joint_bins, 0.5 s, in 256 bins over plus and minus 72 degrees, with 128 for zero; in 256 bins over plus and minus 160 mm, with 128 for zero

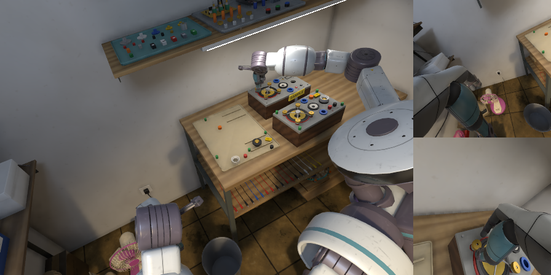R joints 143 53 -105 84 63 -92 93, 874 -482 140, 0 1 -100, 44 -90 0, 17, tips 19 31 154, 23 83 155, 9 54 93. L joints 39 81 40 129 88 -99 33, 512 455 294, 0 0 -100, -100 0 0, 119, tips 21 14 152, 30 -130 154, 6 -130 154. Torso joints 271. Base. Camera 130 503 944, 59 -42 -69, -69 -71 -16

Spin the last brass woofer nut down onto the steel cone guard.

129 132 128 137 128 124 132 32 128 128 128 128 128 128 128 128 128 128 128 128 128 129 128 128 255 128 128 128 128 128 128 128 128 128 127 128 128 128
